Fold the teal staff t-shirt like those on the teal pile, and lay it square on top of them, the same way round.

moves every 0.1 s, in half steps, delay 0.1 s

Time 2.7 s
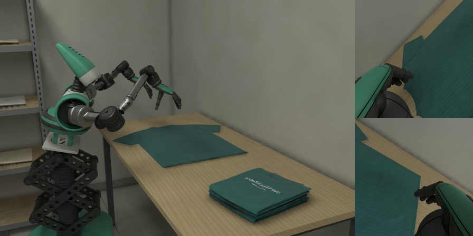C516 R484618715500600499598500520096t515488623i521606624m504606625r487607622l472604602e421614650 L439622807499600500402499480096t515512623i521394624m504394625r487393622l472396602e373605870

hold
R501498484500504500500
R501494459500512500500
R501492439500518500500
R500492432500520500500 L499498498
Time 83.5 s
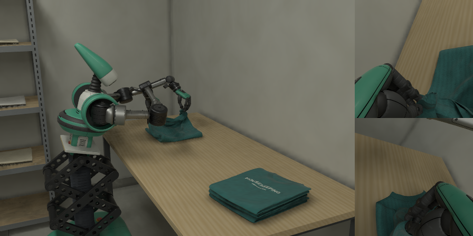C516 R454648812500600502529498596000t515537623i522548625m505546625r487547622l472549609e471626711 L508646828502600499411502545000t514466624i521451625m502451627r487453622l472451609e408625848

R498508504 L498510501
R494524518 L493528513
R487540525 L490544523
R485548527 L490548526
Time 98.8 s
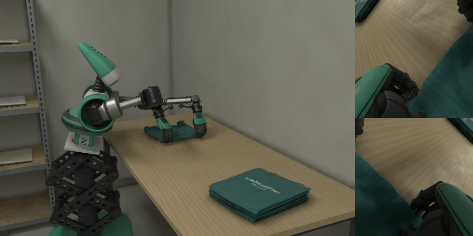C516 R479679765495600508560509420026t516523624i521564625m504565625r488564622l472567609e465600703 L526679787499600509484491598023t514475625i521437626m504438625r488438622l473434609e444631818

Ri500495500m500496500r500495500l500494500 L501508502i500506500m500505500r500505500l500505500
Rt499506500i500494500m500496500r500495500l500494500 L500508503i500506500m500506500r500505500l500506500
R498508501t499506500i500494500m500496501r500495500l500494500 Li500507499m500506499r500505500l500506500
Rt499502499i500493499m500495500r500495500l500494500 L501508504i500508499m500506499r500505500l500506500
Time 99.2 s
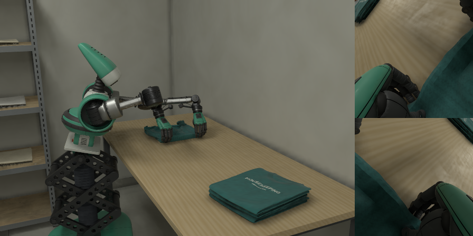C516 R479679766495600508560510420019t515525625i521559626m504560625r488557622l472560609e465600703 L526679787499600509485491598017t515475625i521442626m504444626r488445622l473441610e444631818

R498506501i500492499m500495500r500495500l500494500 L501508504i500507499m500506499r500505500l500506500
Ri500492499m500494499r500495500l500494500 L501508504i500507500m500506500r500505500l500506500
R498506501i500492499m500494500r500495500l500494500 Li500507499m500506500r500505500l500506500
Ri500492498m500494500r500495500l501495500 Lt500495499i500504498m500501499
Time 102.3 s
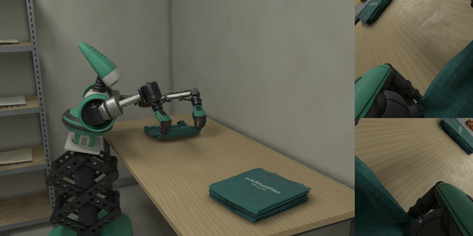C516 R478666768497600505564505424003t516533624i521551626m504550627r487548623l473549610e463594704 L525666790497600505479494598002t515468624i521450626m502451626r488453622l473451610e444628823

R494450505497496500500 L491452512499494498500
R494450502497494500500 L490450513499494498500
R494448502499494498500 L490448513497494500500
R493446501499494498500e482460499 L490448513497494500500
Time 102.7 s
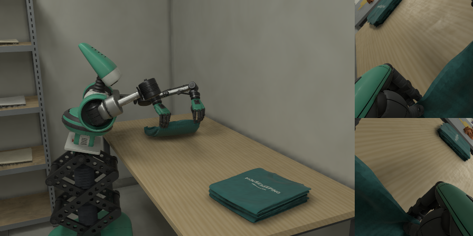C516 R478657768498600503567504426003t516533624i521551626m504550627r487548623l473549610e462590704 L523657792498600504476496597002t515468624i521450626m502451626r488453622l473451610e442626826

R493448501497494500500e473446501 L489448511497494500500
R494448502497492500500 L487448513499492498500
R494450502497492500500 L487452513499492498500
R494452499499492498500e481470495 L487456513499492498500
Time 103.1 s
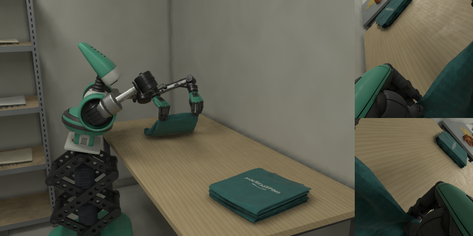C516 R476645769498600501571502430003t517533624i521551626m504550627r487548623l473549610e457580703 L521645795499600502470497595002t515468624i521450626m502451626r488453622l473451610e440623832

R494456499499492498500e474460495 L489458511497492500500e492484522
R493458501499492498500e476466498 L487460510497494500500
R493460501499494498500 L489460509499494498500
R494466499497494500500 L489468509500494500500
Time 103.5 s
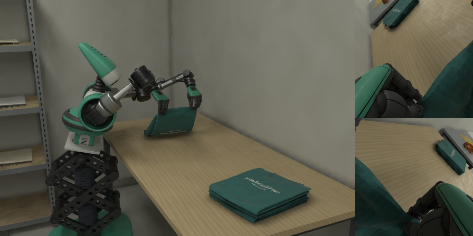C516 R475636769500600501575501434003t517533624i521551626m504550627r487548623l473549610e452574702 L518637797499600501466499594002t515468624i521450626m502451626r488453622l473451610e439620836

R496470498497494500500 L492472509500494500500
R497472500 L492474506498496501500
R496474498500496500500 L492474506497496500500
R496476498500496500500 L492476506499496498500
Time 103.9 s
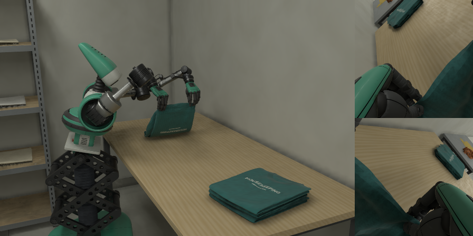C516 R475630769500600500577500436003t517533624i521552626m504550627r487548623l473549610e451572701 L517631798499600500462500593002t515468624i521450626m502451626r488453622l473451610e438618837

R496486498
L498494501
R500498500 L500500500
hold
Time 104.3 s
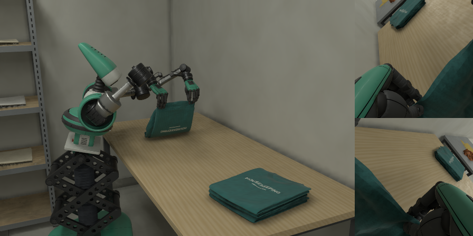C516 R474628768500600499578500437003t517533624i521552626m504550627r487548623l473549610e451571700 L516629799500600500461500592002t515468624i521450626m502451626r488453622l473451610e437618838

hold
hold
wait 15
R497492500499500498500 L497490500
R497476500e490476500 L497474500e495472496
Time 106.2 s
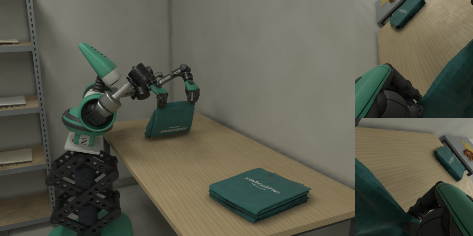C516 R474628768500600499578499437003t517533624i521552626m504550627r487548623l473549610e450571701 L516629799500600500461500592002t515468624i521450626m502451626r488453622l473451610e437618838

R494458499e482456499 L496454498e490448490
R494444499502500499500e480446498 L496440498500500497500e489436483
R496448498e484450499 L496448498e491442482
R502456499e486454501 L500458500e491444482
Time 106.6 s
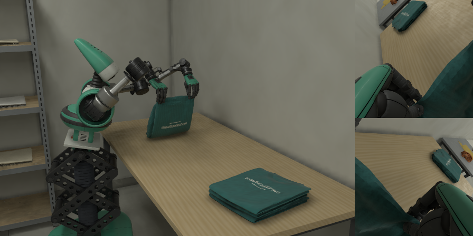C516 R474617768501600500578499437003t517533624i521552626m504550627r487548623l473549610e446562700 L515618799501600500461500592002t515468624i521450626m502451626r488453622l473451610e436606835

R504470499e488458501 L504472502e491448482
R504486502498498501500e492468503 L505490504500500503500e493462485
hold
R500502500 L500504500
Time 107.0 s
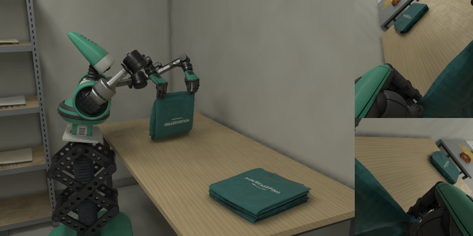C516 R474614769500600499578499438003t517533624i521552626m504550627r487548623l473549610e445555701 L516615799499600500462500592002t515468624i521450626m502451626r488453622l473451610e434598832

R502496499 L502496499
R502490499e498492497 L502488499e499490498
R497488500e497490500 L499486498e498488497
R496488498e497488500 L497486500e498486497
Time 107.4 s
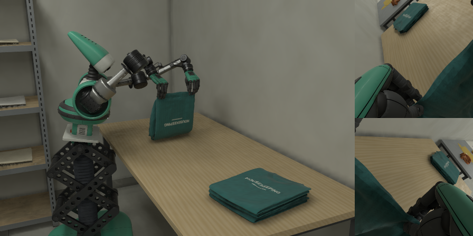C516 R475613769500600499578499438003t517533624i521552626m504550627r487548623l473549610e445554701 L516614799500600500461500592002t515468624i521450626m502451626r488453622l473451610e434597832

R497490500e497490500 L497490500e498490497
R500488500e497490500 L500490500e498488497
R500490500e497490500 L501490502e496486495
R499488498e497488500 L500490500e498486497
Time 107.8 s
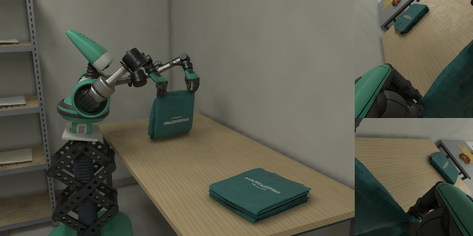C516 R474611769500600499578499438003t517533624i521552626m504550627r487548623l473549610e444553701 L516612799499600500461500592002t515468624i521450626m502451626r488453622l473451610e434595831

R497488500e497488500 L499488498e498488497
R497490500e497490500 L499490498e499490496
R500492500e497492500 L500490500e498490494
R500492500e498494501 L500492500e498492497
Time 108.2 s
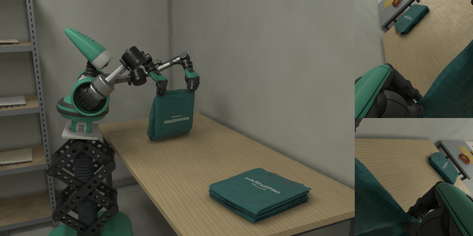C516 R474609768500600499578499438003t517533624i521552626m504550627r487548623l473549610e443550701 L516610799499600500461500592002t515468624i521450626m502451626r488453622l473451610e433592830

R500494500e500494500 L500494500e499494498
hold
hold
hold
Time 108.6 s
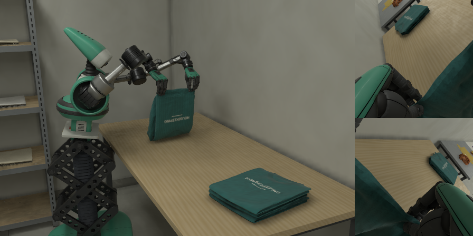C516 R474609769500600499578499438003t517533624i521552626m504550627r487548623l473549610e443550701 L516610799499600500461500592002t515468624i521450626m502451626r488453622l473451610e433591830

hold
hold
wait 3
R499486498 L498486501500498500500
R499476496 L497476500499498498500
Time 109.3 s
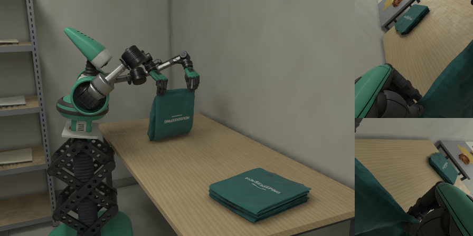C516 R475608768500600499578499438003t517533624i521552626m504550627r487548623l473549610e443549701 L516609799499600500461500592002t515468624i521450626m502451626r488453622l473451610e433591830

R499470496499498498500 L494468499498498497500
R498470494 L494470499498498497500
R501470494499498498500 L494470499499496498500
R501472494499498498500 L496472498499496498500
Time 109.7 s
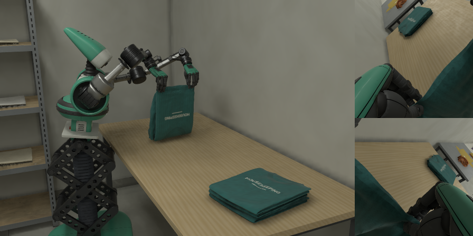C516 R475602767501600498579498439003t517533624i521552626m504550627r487548623l473549610e442548700 L515603799501600498459502591002t515467624i521450626m502451626r488453622l473451610e433589830

R502476493499496498500 L496474498498496497500
R501476492498494497500 L494476499498494497500
R503476490498492497500 L493476501498492497500
R503474490496490495500 L491474502498490497500
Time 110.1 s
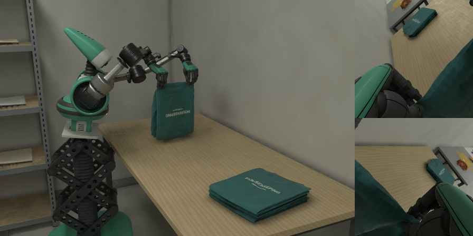C516 R475597766503600497581496442003t517533624i521552626m504550627r487548623l473549610e441546698 L514598799503600497455504589002t514467624i521450626m502451626r488453622l473451610e432589832

R504476489496488495500 L491474502495488496500
R505476486496488495500 L491476502495488496500
R508476484495488496500 L491476502496488495500
R509476483495486496500 L491476502496486495500
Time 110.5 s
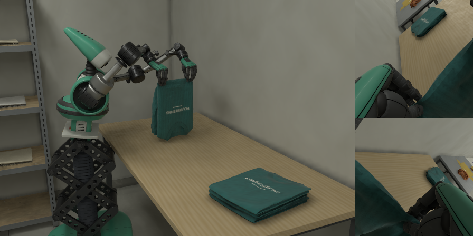C516 R477592763506600494586492449002t517533624i521552626m504550627r487548622l473549610e439544694 L513593799507600495448508585002t514467624i521450626m502451626r488453622l473451610e430589836

R509476483496486495500 L490476503495484496500
R509476483496486495500 L488478501495484496500
R511480481495484494500 L488480501496486495500e486498524
R511482479495484494500 L488482501495484494500
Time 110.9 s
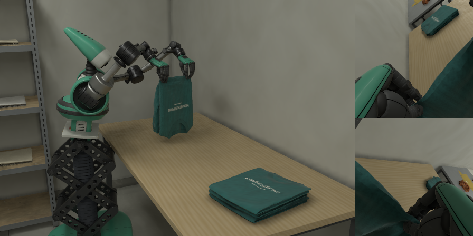C516 R479588759510599492590487459002t518534624i521552626m504550627r487548622l473549610e438543689 L511589799510599492439512579002t514467624i521450626m502451626r488453622l473451610e427590841

R511484479496484495500 L489482499495484494500
R512486480496482495500 L489486496496482495500
R514486479496482495500 L489486496498482497500
R516488478499482496500e493500462 L488488494498482497500
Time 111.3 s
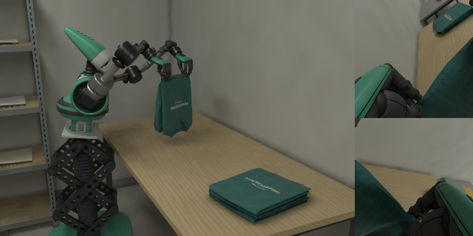C516 R482585755515598491594483471002t518534624i521552626m504550627r487547622l473549610e438544682 L509586799515599491431517570002t514467624i521450626m502451627r488453622l473451610e424591845

R518488478499482496500 L488488494498482494500
R518488478498480494500 L486488495498480494500
R518490478496480495500 L486490495498480494500
R520492480499480496500 L488492494498480497500
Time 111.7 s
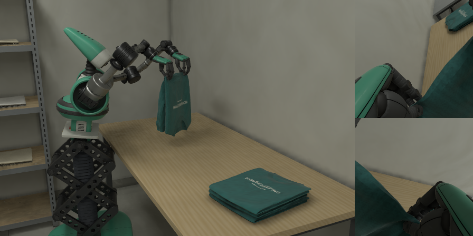C516 R486583751520598492597479485002t518534624i521552626m504550627r488547622l473549610e437545674 L507584798520598492422521559002t513467624i521450626m502450627r488453622l473451610e421592849

R521492481499482496500 L488492494498482497500
R522492483498482494500 L488492494499482496500
R519494485496482495500 L488494494499482496500
R517496486499482496500 L488494497498482497500
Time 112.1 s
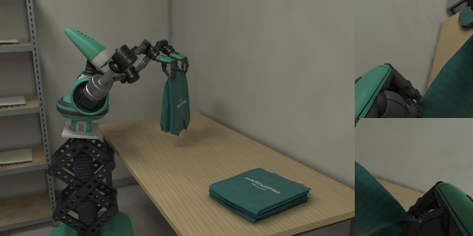C516 R491582747524597493597476498002t519534624i521553626m504550627r488547622l473549610e437548667 L504583796524597494416523548002t513467624i521450626m502450627r488453622l473451610e419592851

R517494489499482496500 L489494496498482497500
R518494491500482497500 L489496496499482496500
R517496492500482497500 L489496496500482497500
R517496492500484497500 L489496496500484497500
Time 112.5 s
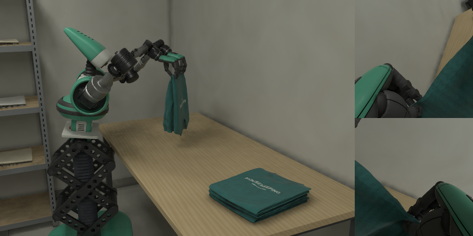C516 R495581745526596497596474511002t519534624i521553626m504550627r488547622l473549610e437551662 L502582796527596497411526537002t513467624i521450626m502450627r488453622l473451610e417591852

R515496493500484497500 L489496496500484497500
R516496495500484497500 L489496496500486497500
R515498496500486497500 L490496497499486498500
R516498498500486497500 L490496497500486500500
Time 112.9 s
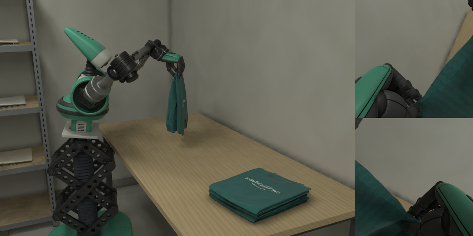C516 R499580744529596500594472521002t519534624i521553626m504549627r488547622l473549610e437554658 L501581795529596499408528527002t512467624i521450626m502450627r488453622l473451610e417591853

R516498498500488500500 L490498497500486500500
R513496497500488500500 L492498499502488499500
R512496499500488497500 L493498498500490497500
R512498499500488497500 L492498499500490497500
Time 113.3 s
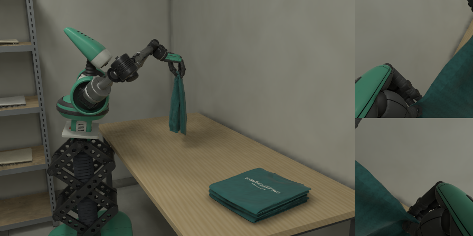C516 R502580744529596502591472530002t520534624i521553626m504549627r488547622l473549610e438556656 L499581795529596502406529519002t512467624i521450625m502450627r488452622l473451610e417590853

R513498500502490499500 L492498499500490500500
R513498500502490499500 L493498498500490500500
R510498500500490497500 L493498498500490500500e497492502
R510500500499492498500 L494498499500490497500
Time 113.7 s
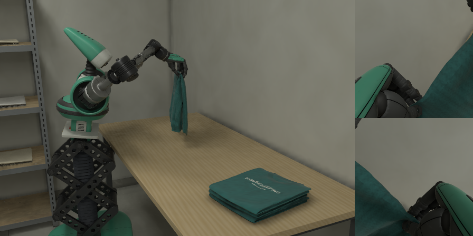C516 R504580744530595505588470536001t520535624i521553626m504549626r488547622l473549610e438558654 L498581795530595504405529512002t512467624i521450625m502450627r488452622l473451610e417589852

R508498501500492500500e499500498 L494498499500490497500
R508498501500492500500 L494498499500492500500
R506498501
L497498500500498500500
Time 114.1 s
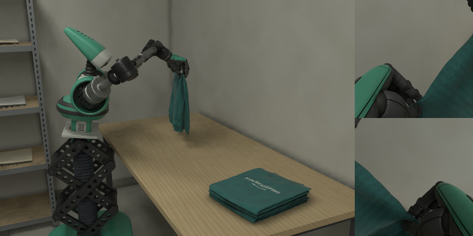C516 R506580744530595506586470541001t520535624i521553626m504549626r488547622l473549610e438558654 L497581795530595506405530506002t512467624i521450625m502450627r488452622l473451610e417588852

hold
hold
hold
L500500500
R499498498
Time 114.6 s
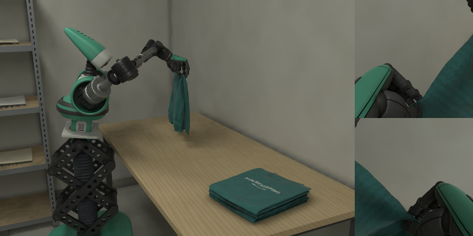C516 R506580744530595506586470540001t520535624i521553626m504549626r488547622l473549610e438558654 L497581795530595506405530506002t512467624i521450625m502450627r488452622l473451610e417588852

L500502500
R497498500
hold
hold
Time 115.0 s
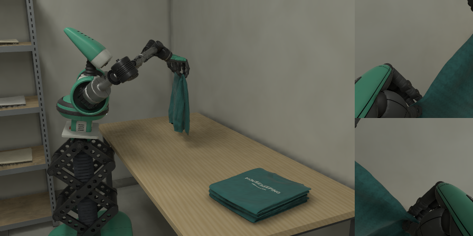C516 R506580744530595506587470540001t520535624i521553626m504549626r488547622l473549610e438558654 L497581795530595506405530506002t512467624i521450625m502450627r488452622l473451610e417588852

hold
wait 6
B500498500
B500494501
B501489502
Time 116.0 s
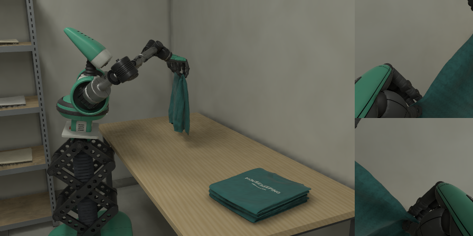C516 R506580744530595506587470540001t520535624i521553626m504549626r488547622l473549610e438558653 L497581795530595506405530506002t512467624i521450625m502450627r488452622l473451610e417588851

B501484503
B501478504
B502473505
B503468506
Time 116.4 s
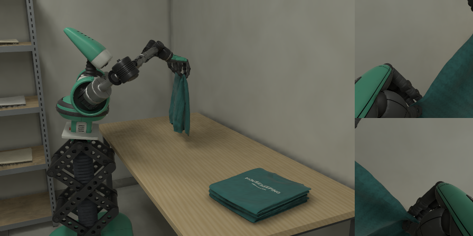C516 R508580739530595506586470541001t520535624i521553626m504549626r488547622l473549610e442558646 L498581789530595506405530505002t512467624i521450625m502450627r488452622l473451610e418588844

B503464506
R503500498500498500500 B503459507
R500498497 B503455508
B503451509
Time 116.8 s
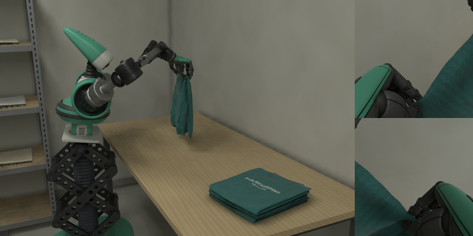C516 R512580726530595506585470544001t520535624i521553626m504549626r488547622l473549610e448559631 L501581776530595507405530503002t512467624i521450625m502450627r488452622l473451610e421588829

B504447509
B504443510
R500500497 B505440511
B505437511
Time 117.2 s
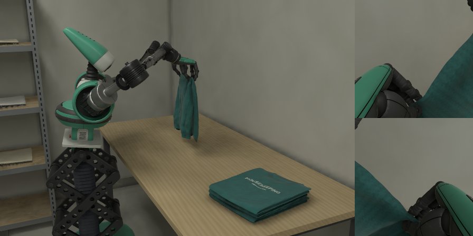C516 R518580709530595507584470546001t520535624i521553626m504549626r488547622l473549610e457559611 L506581758530595508405530501002t512467624i521450625m502450627r488452622l473451610e424588808

B505435511
B505433512
B505431513
B505430513
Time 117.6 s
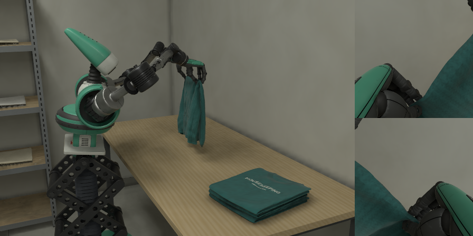C516 R527580687529595508582470549001t520535624i521553626m504549626r488547622l473549610e469559588 L513581736530595509405530498002t512467624i521450625m502450627r488452622l473451610e429588783

B505429512
B506428512
B506428513
B505429513
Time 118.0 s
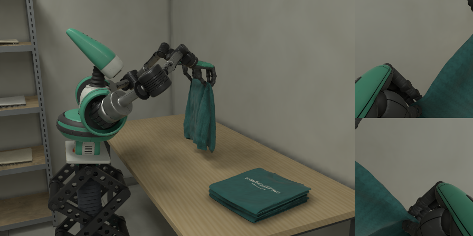C516 R537580664529595510580470552001t520535624i521553626m504549626r488547622l473549610e483559563 L521581713529595510405530494002t512467624i521450625m502450627r488452622l473451610e436588757

B505430512
B505430512
B505432512
B505434512
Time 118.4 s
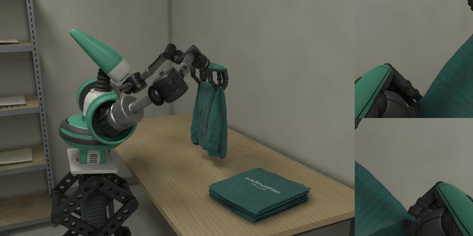C516 R548580642529595511578470555001t520535624i521553626m504549626r488547622l473549610e497559539 L530581690529595511405530491002t511467624i521450625m502450627r488452622l473451610e443588731

B505436511
B505439511
B505442511
B504446510
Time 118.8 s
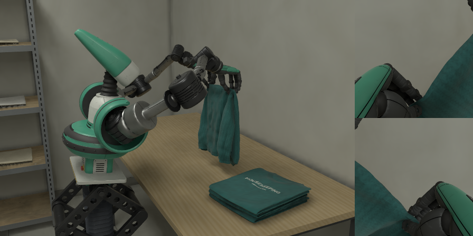C516 R558580623528595512577470557001t520535624i521553626m504549626r488547622l473549610e511559519 L539581670528595512405530488002t511467624i521450625m502450627r488452622l473451610e451588709

B503449509
B503453508
B503457508
B503461507
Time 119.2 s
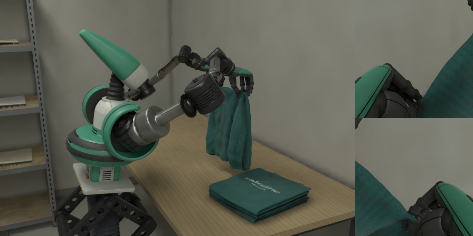C516 R566580608528595512575470559001t521535624i521553626m504549626r488547622l473549610e521559503 L546581655528595513406530485002t511467624i521450625m502450627r488452622l473451610e457588692

B503466506
B502471505
B502477504
B501482503
